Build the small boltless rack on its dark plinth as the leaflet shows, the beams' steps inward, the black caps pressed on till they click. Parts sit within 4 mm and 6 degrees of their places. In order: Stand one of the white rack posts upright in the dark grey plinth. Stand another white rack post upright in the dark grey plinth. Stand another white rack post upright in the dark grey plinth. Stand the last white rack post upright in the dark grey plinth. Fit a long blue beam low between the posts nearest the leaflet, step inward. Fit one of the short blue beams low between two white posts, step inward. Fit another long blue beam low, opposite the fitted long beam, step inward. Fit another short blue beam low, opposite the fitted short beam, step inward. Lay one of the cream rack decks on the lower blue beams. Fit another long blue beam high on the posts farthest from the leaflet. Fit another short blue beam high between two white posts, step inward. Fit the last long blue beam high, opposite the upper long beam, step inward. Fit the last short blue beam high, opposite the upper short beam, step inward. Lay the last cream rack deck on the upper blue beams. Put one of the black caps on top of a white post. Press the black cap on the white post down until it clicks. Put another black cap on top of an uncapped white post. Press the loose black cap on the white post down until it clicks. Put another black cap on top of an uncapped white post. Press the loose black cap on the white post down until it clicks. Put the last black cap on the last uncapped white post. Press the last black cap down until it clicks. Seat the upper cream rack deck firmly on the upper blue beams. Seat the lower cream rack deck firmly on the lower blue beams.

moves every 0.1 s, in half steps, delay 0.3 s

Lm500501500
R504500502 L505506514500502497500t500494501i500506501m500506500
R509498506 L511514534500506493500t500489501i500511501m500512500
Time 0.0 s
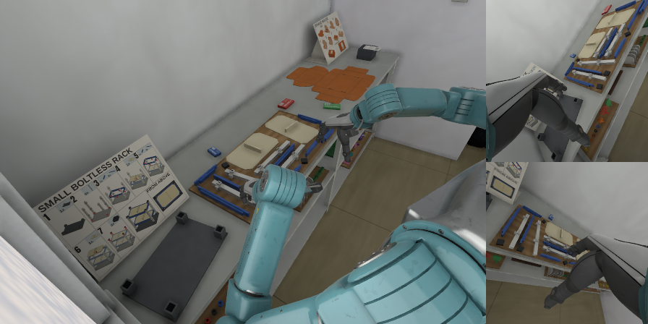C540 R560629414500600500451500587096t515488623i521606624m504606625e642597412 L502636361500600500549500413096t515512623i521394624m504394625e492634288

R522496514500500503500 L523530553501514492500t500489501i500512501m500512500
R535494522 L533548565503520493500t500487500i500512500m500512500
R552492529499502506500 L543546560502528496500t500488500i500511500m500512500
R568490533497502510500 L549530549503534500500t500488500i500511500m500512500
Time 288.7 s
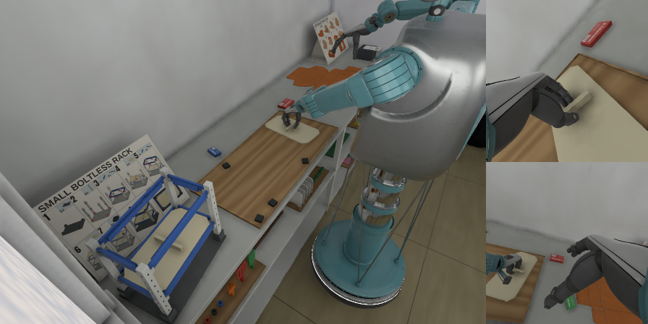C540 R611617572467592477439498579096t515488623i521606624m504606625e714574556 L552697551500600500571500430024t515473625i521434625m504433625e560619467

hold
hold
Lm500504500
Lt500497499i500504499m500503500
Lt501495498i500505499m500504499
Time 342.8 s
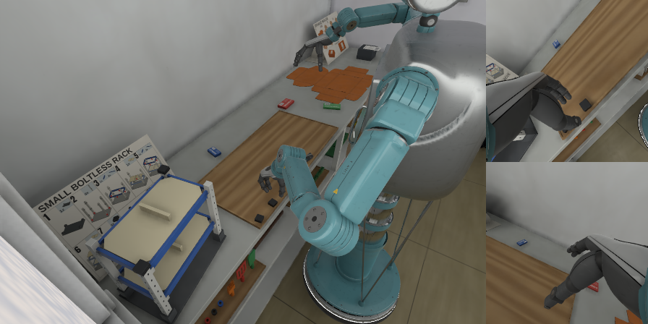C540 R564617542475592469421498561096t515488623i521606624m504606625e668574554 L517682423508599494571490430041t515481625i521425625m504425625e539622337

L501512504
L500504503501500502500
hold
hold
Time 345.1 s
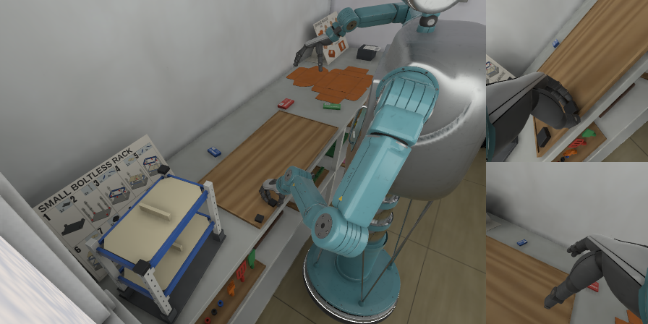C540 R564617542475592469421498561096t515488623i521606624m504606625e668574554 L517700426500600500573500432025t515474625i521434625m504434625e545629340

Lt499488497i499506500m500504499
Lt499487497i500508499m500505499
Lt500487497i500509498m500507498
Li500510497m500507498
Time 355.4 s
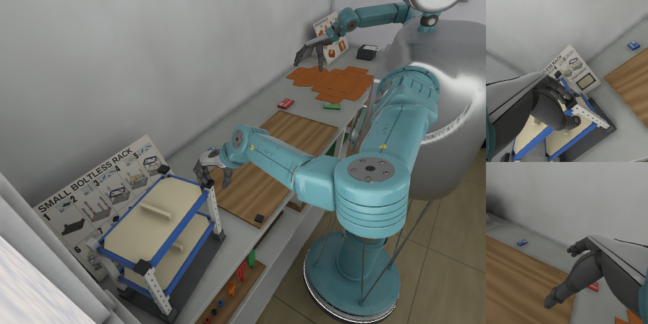C540 R564617542474592469421498561096t515488623i521606624m504606625e668574554 L473632388490599505588511454040t515480624i521425625m504425625e539571315

L507538495497500492500i500501501m501499503
Lm502499503
L504530495m502498503
L504522495i500500499m502497502
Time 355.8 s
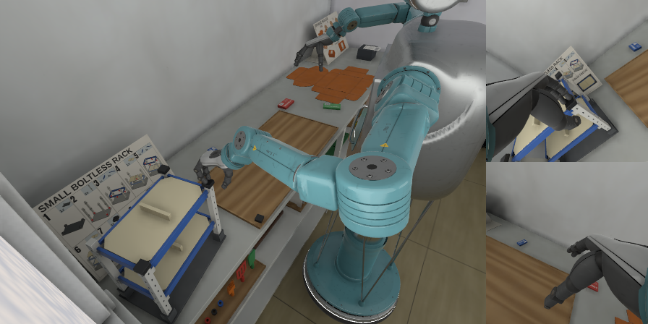C540 R565617542474592469421498561096t515488623i521606624m504606625e668574554 L473632388488599506588514454040t515480624i521425626m504425625e540571315

L502514496i500499498m502497502
L500508497i500498498m501496501
L502502499i500499499m500497501
L502496499m498497500
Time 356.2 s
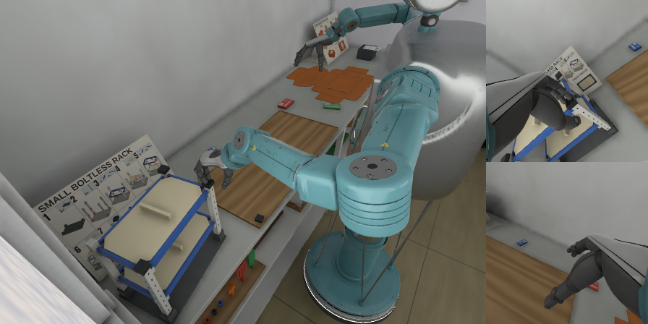C540 R564618542474592469421498561096t515488623i521606624m504606625e668574554 L473632388489599505588512454040t515480624i521426625m505425626e540571315

L500494500i500501501m497499499
L497492500m497501498
Lm499503499
Lm501502500
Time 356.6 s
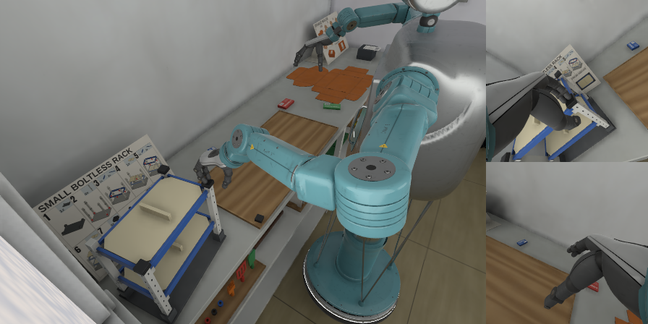C540 R564617542475592469421498561096t515488623i521606624m504606625e668574554 L473631387492600504588509454042t515480624i521424625m504422626e540571315

hold
hold
L500498500
hold
hold
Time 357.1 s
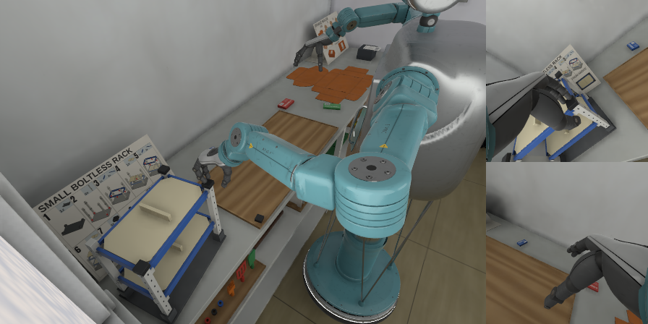C540 R564617542475592469421498561096t515488623i521606624m504606625e669574554 L473631387492600504588509454040t515480624i521425625m504424625e540571315

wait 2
L504478502t500501500m500501500
L513458508499500498500
L538472527498500497500
L563506544497498495500
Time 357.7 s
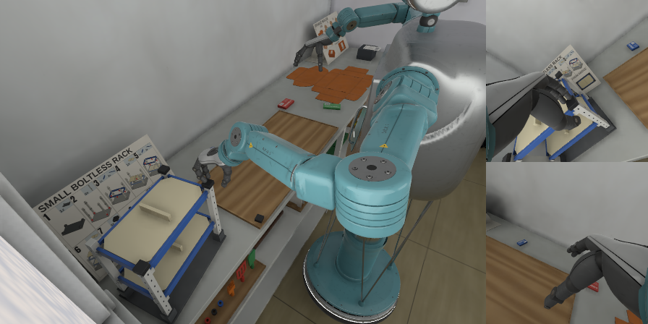C540 R564617542475592469421498561096t515488623i521606624m504606625e668574554 L473630387492600504588509454040t515480624i521425625m504424625e540570315

L569540549497498495500
L565564547
L559580542499500496500
L551590535499500496500
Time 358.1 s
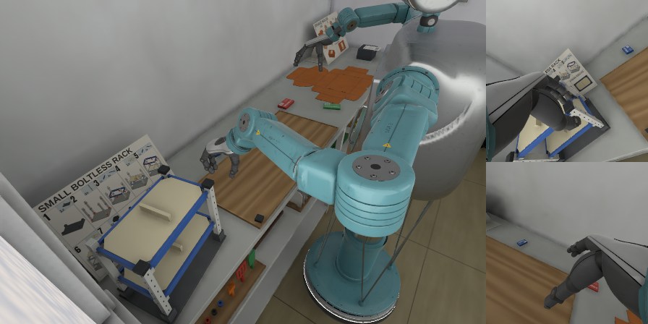C540 R564617542475592469421498561096t515488623i521606624m504606625e668574554 L482627394494600502589506454041t515481624i521425625m504425625e538574316

L544596530498500497500
L536600526498498497500
L531604522
L527606518499500498500
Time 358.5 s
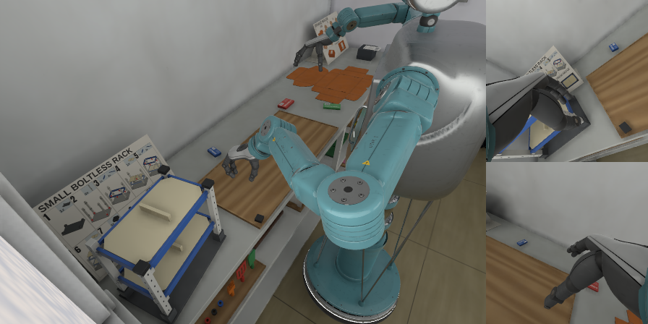C540 R564617542475592469421498561096t515488623i521606624m504606625e668574554 L494644402497600501589503454041t515481624i521425625m504425625e535589320

L522604514499500498500
L518602512e513560522
L514594510
L510580507499500498500
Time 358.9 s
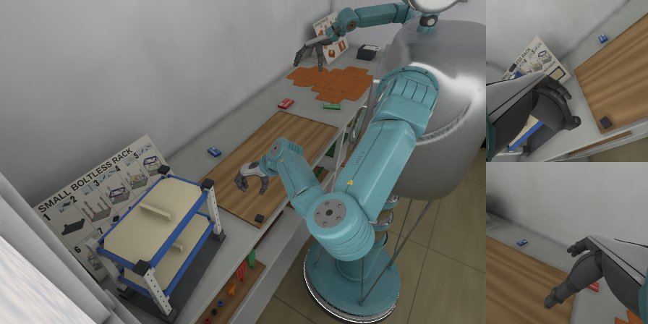C540 R564617542475592469421498561096t515488623i521606624m504606625e668574554 L500666406499600500589501455041t515481624i521425625m504425625e538605325

L505560504
L504540502
L501522502
L501510502
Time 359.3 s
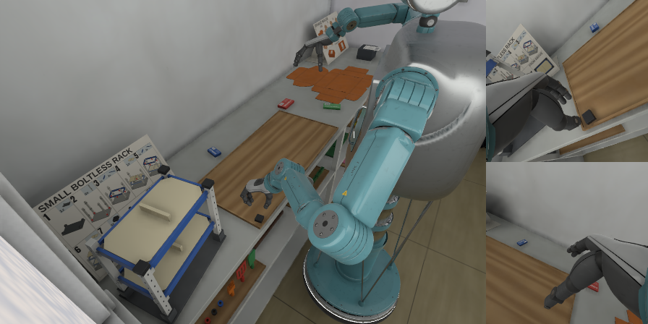C540 R564617542475592469421498561096t515488623i521606624m504606625e668574554 L503686408500600499589500455041t515481624i521425625m504425625e540615329

L500504500
hold
hold
hold
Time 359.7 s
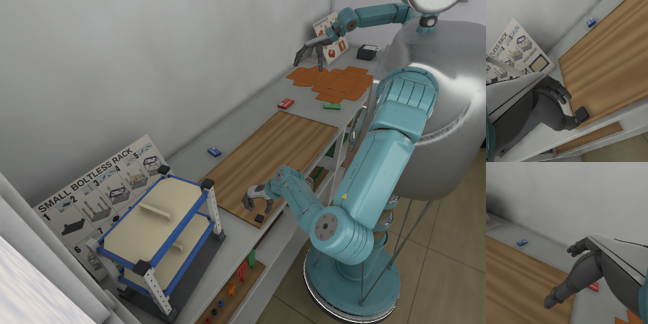C540 R564617542475592469421498561096t515488623i521606624m504606625e668574554 L503689408500600499589500455041t515481624i521425625m504425625e541617330

L500516500502500499500
L502534499
L502542499
L500538500
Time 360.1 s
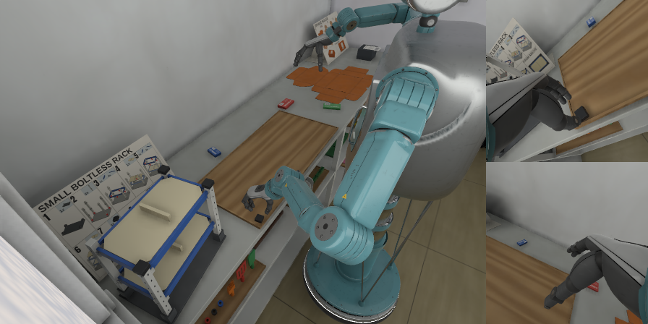C540 R564617542475592469421498561096t515488623i521606624m504606625e668574554 L503690408500600500590500455041t515481624i521425625m504425625e541617330

L500530500
L500522500
L500514500
hold
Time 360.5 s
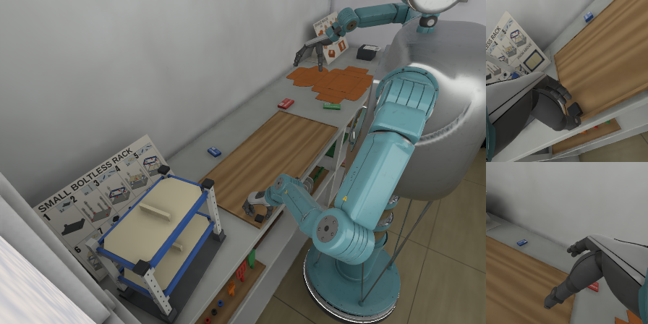C540 R564617542475592469421498561096t515488623i521606624m504606625e668574554 L503698408500600500589500455041t515481624i521425625m504425625e543621332

L500502500
hold
hold
hold
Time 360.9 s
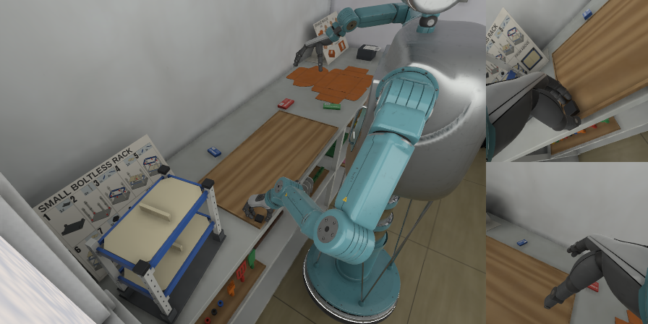C540 R564617542475592469421498561096t515488623i521606624m504606625e668574554 L503700408500600500589500455041t515481624i521425625m504425625e544622332

Lt500490500i500510500m500510500
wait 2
Lt500489499
Lt500488498i500502500
Lt501486498i500504500m501503500
Lt501486497i499506499m501505499
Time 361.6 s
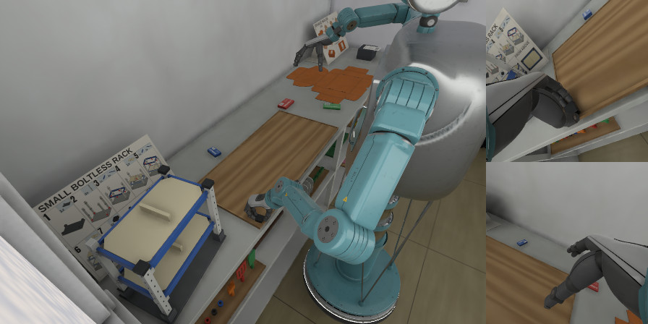C540 R564617542475592469421498561096t515488623i521606624m504606625e668574554 L503700408500600500589500455025t515474625i521434626m504434625e544622332

Lt501487496i499509498m501507498
Li499511497m500509497
Lt502489495i500513496m500511496
Lt502489495i500513495m500512495
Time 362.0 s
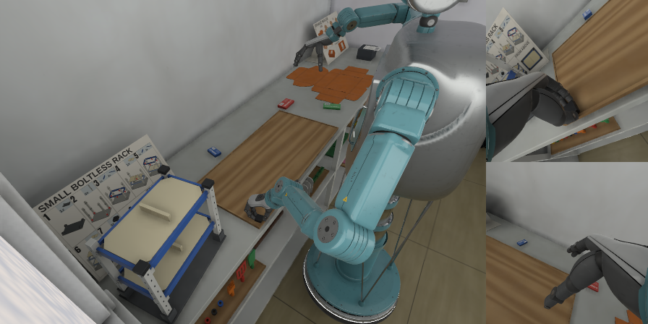C540 R564617542475592469421498561096t515488623i521606624m504606625e668574554 L503699408500600500589500455022t515470625i521433626m505433626e544622332

Lm500512494
hold
hold
L502476499
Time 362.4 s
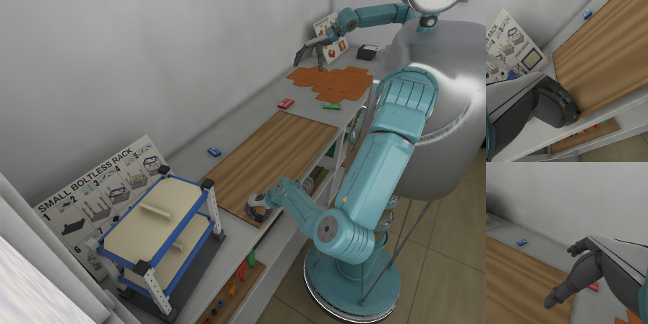C540 R564617542475592469421498561096t515488623i521606624m504606625e668574554 L503700408500600500589500455022t515474624i521437625m504436625e544622332

L498452501
L493436507497504502500
L487432516493506505500
L476426532490508507500
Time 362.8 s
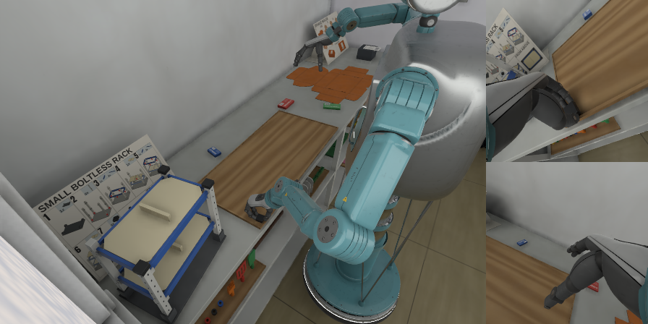C540 R564617542475592469421498561096t515488623i521606624m504606625e668574554 L503695408500600500589500455022t516475624i521438624m504439623e543620331

L467422543487508506500e460494533
L464412540487508506500e457490536
L465402527489506508500e458482527
L461400511490502507500
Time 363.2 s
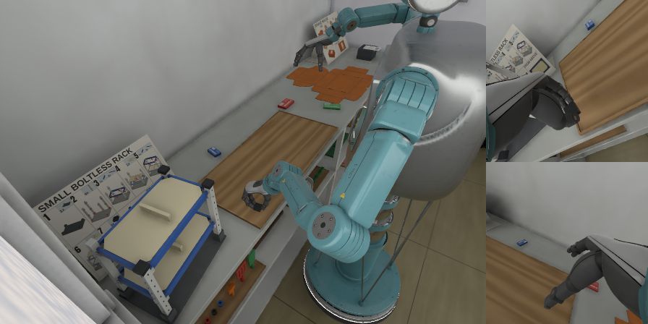C540 R564617542475592469421498561096t515488623i521606624m504606625e668574554 L498680414496600494587500451022t516475624i521438624m504439623e537617334

L457400498492500506500
L452404487493498505500
L446408479
L443412472497498502500
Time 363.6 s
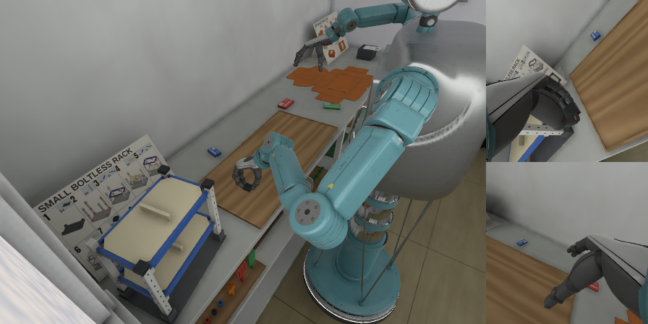C540 R564617542475592469421498561096t515488623i521606624m504606625e668574554 L490659417491599487586501449022t516475624i521438624m504439623e529612338

L439414465500498503500
L437418459500496503500
L436422455502496503500
L435428450504496502500
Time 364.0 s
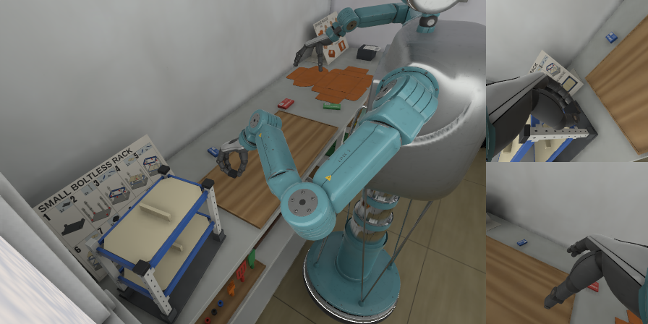C540 R564617542475592469421498561096t515488623i521606624m504606625e668574554 L480642412489598484586501450022t516475624i521438624m504439623e525603336

L436432447506496501500
L441436444508496501500
L448446441510496503500
L461462444513496501500
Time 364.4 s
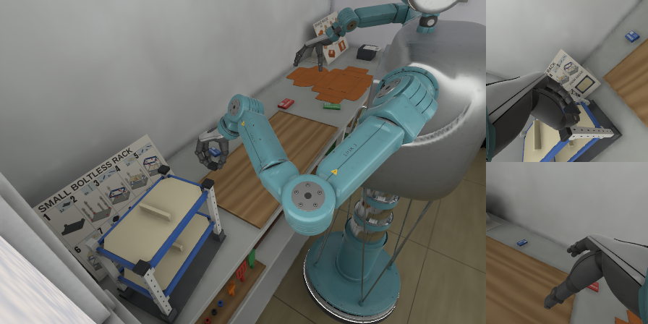C540 R564617542475592469421498561096t515488623i521606624m504606625e669574554 L467626402488598486588504452022t516475624i521438624m504439623e524595332

L469478453514496500500
L483490473
L493496490
hold
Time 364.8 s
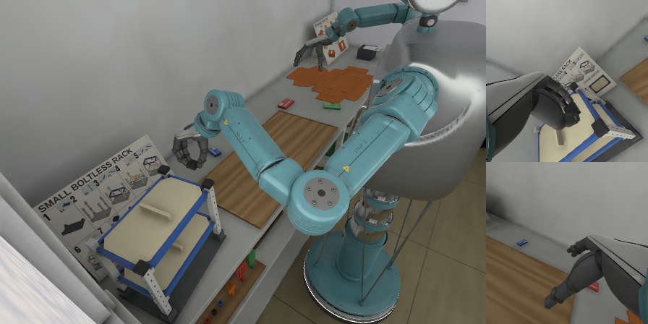C540 R564617542475592469421498561096t515488623i521606624m504606625e669574554 L457617391488599494589508455022t516475624i521438624m504439623e527589326

hold
hold
B501504500
B502515500
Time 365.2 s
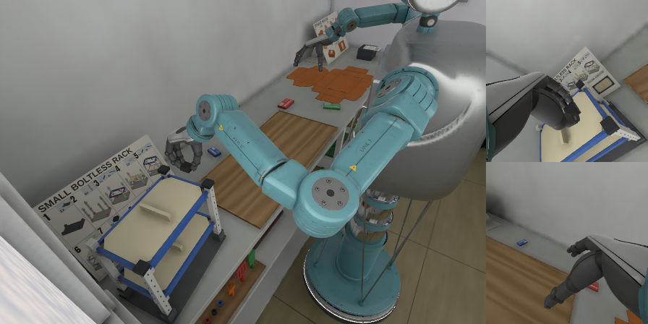C540 R564617542475592469421498561096t515488623i521606624m504606625e669574554 L455616389488599496589509456022t516475624i521438624m504439623e528588326

B504530500
B506543499
B507552499
L498502497502500499500 B508555499
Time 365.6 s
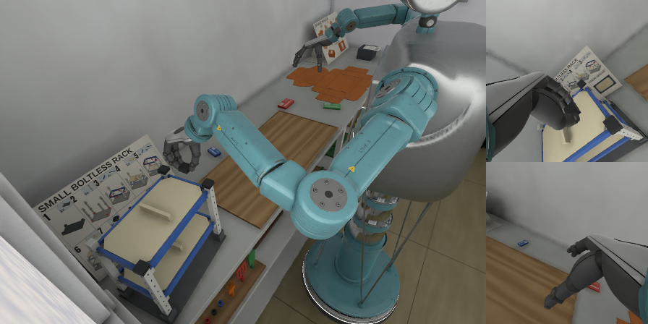C540 R561618538474591469421498561096t515488623i521606624m504606625e665574549 L452615385488599495589509456022t516475624i521438624m504439623e524588321

B507551500
L501500502 B506542500
B504529500
B502513499
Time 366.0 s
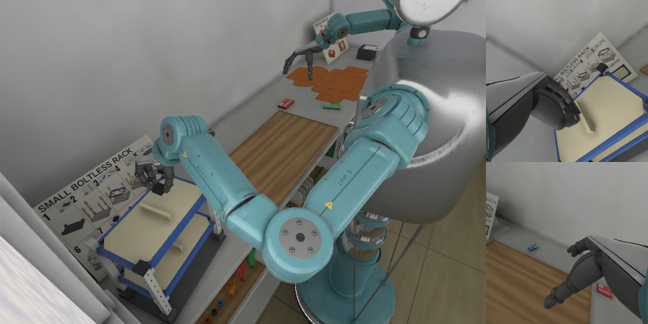C540 R545617516475592469421498561096t515488623i521606624m504606625e651574530 L436616363489599497589509456022t516475624i521438624m504439623e510588302

hold
hold
hold
hold
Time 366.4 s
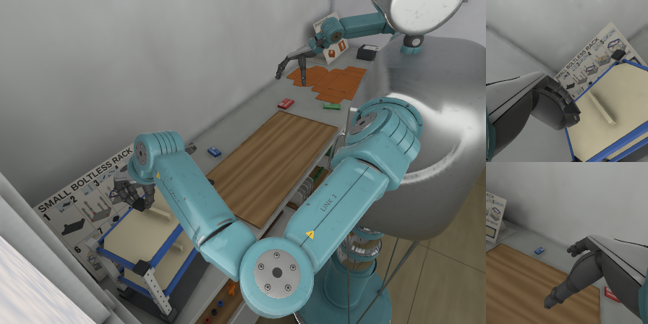C540 R542617512475592470421498561096t515488623i521606624m504606625e646574524 L432616359489599497589509455022t516475624i521438624m504439623e505588296

hold
hold
hold
hold
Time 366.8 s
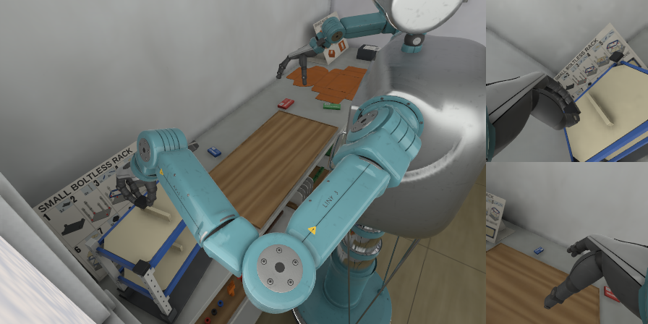C540 R542617513474592469421498561096t515488623i521606624m504606625e647574524 L433616359488599496589509455022t516475624i521438624m504439623e505588296

hold
L511490522
L522482548500498500500
L532486573
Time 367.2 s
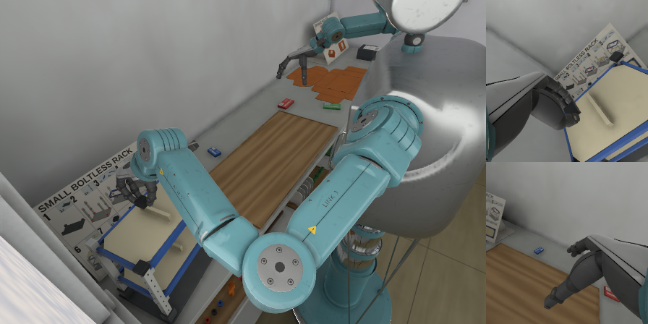C540 R542617513474592469421498561096t515488623i521606624m504606625e647574524 L433616360488599496589509455022t516475624i521438624m504439623e505588296

L537498587500498500500
L543510595500496497500
L545522598499494496500
L548534596501494494500
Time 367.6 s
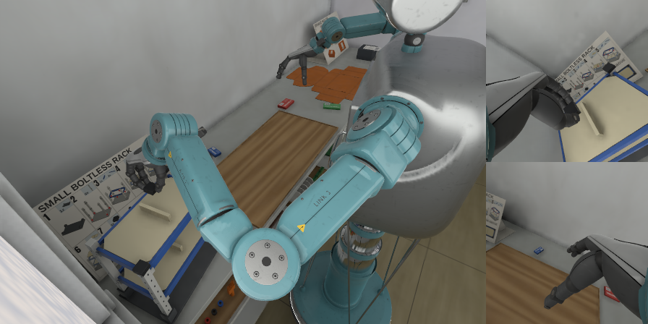C540 R542617513474592469421498561096t515488623i521606624m504606625e647574524 L439613373488599496590509457022t516475624i521438624m504439623e500593304

L550544592503494493500
L550554585503494493500
L551560579503494493500
L552568573503494493500
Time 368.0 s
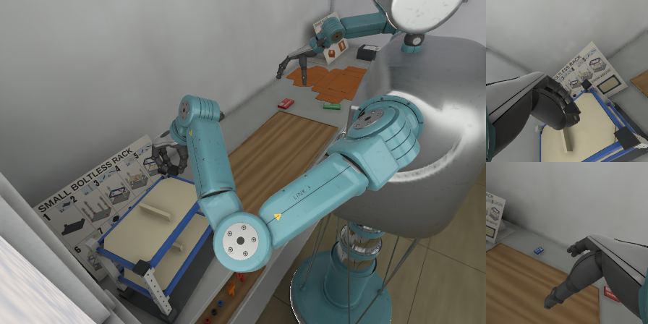C540 R542617513474592469421498561096t515488623i521606624m504606625e647574524 L450621395493600497592505461022t516475624i521438624m504439623e493602320

L553572568501496494500
L553580561501496494500e511542544
L553584553
L551588547500498497500
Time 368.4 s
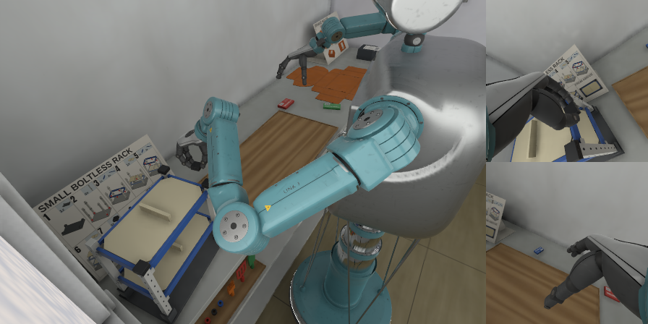C540 R542617513474592469421498561096t515488623i521606624m504606625e647574524 L460634409497600498594502465022t516475624i521438624m504439623e494611333

L549592541500500497500
L547596535
L545598529
L541600527
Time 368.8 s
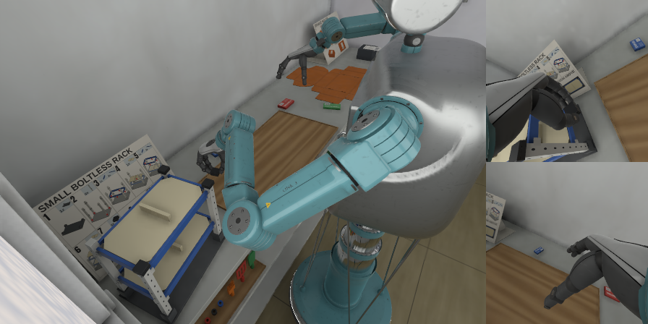C540 R542617513474592469421498561096t515488623i521606624m504606625e647574524 L470652419499600498594500466022t516475624i521438624m504439623e498621340

L536600523502502499500e532532511
L528592519e529526509
L520580515e524522510
L514560510
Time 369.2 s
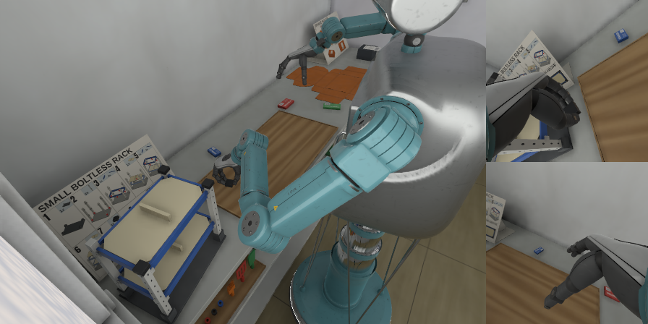C540 R542617513474592469421498561096t515488623i521606624m504606625e647574524 L479673425500600498594499465022t516475624i521438624m504439623e505629344

L510540507
L505522504
L502510503
L501504502
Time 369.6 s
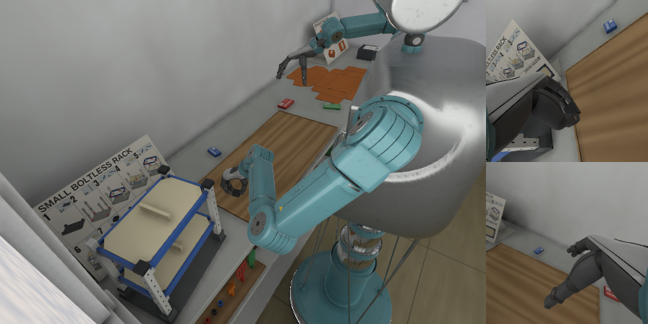C540 R542617513474592469421498561096t515488623i521606624m504606625e647574524 L483686427500600498594499465022t516475624i521438624m504439623e510633346

L500504500500502500500
hold
hold
hold
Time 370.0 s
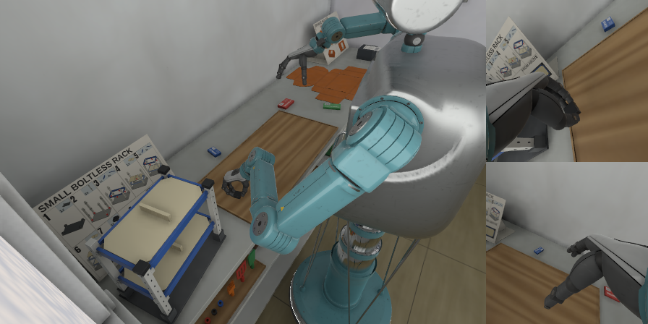C540 R542617513474592469421498561096t515488623i521606624m504606625e647574524 L483688428500600499593499465022t516475624i521438624m504439623e510634346

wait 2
L502508499
L500520497
L500530497500500497500
L502534499
L500532500
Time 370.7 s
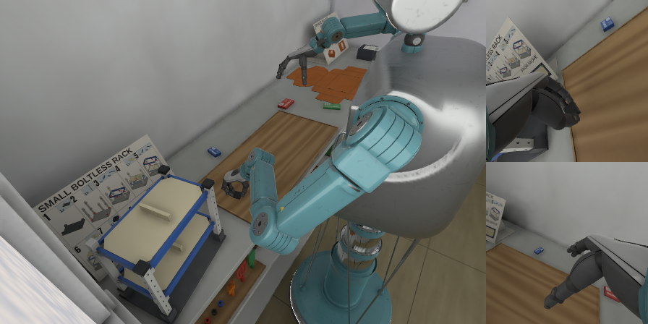C540 R542617513474592469421498561096t515488623i521606624m504606625e647574524 L483690427500600498593499464022t516475624i521438624m504439623e511634346

L500526500
L500518500
L500512500
hold
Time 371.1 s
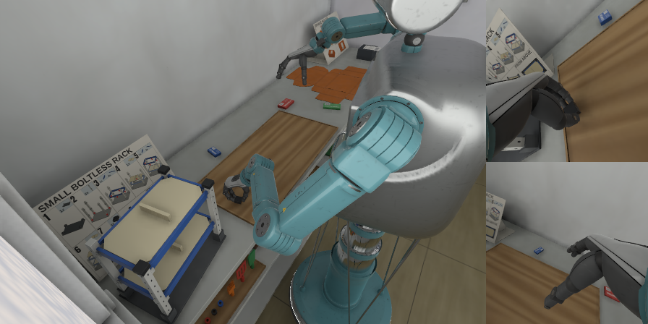C540 R542617513474592469421498561096t515488623i521606624m504606625e647574524 L483696427501600499593498464022t516475624i521438624m504439623e513636346

L500502500
hold
hold
hold
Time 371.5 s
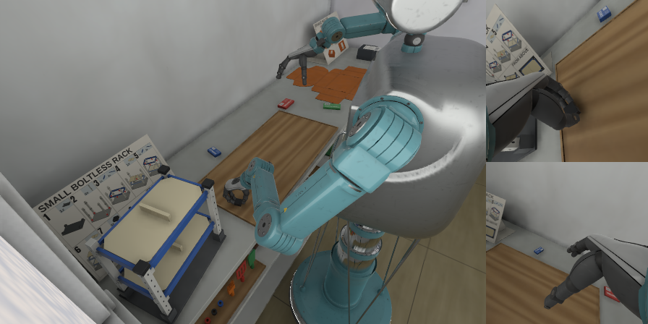C540 R542617513474592469421498561096t515488623i521606624m504606625e647574524 L483698427501600499593498464022t516475624i521438624m504439623e513636347

Lt499504501i500488499m500487499
Lt498506501i499489498m501489497
Lt497508501i498489498m501489497
Lt499504501i499490500m500490500
Lt500499500i500497502m499497503
Lt501496500i501501503m499500504
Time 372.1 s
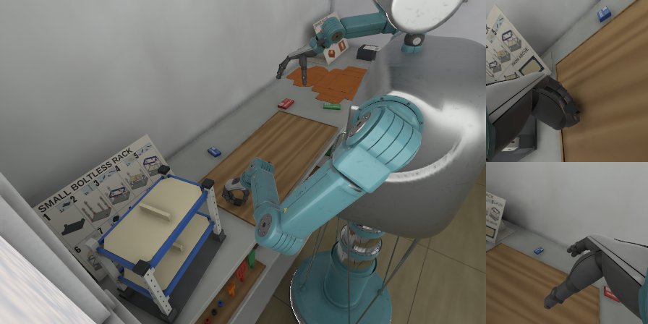C540 R542617513474592469421498561096t515488623i521606624m504606625e647574524 L483698427501600499593498464034t515479625i521429623m504430621e513636347

Lm500503503
hold
Lm500502501
Li500501500
